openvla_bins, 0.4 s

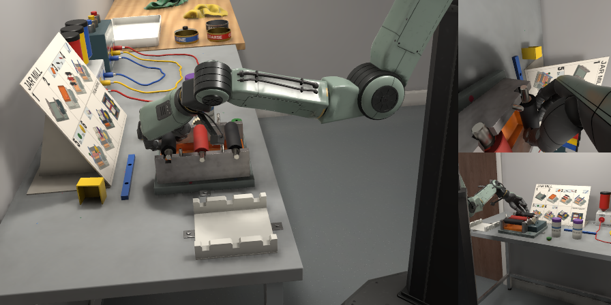R -139 -32 1307, 4 26 97, -98 19 -1, 25, tips 20 34 148, 32 79 150, 7 77 150, -14 52 68. Base. Camera 646, -5 -89 -45

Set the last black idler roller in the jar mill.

128 135 132 128 128 128 23 128 128 128 128 128 128 128 128 128 128 128 128 128 128 128
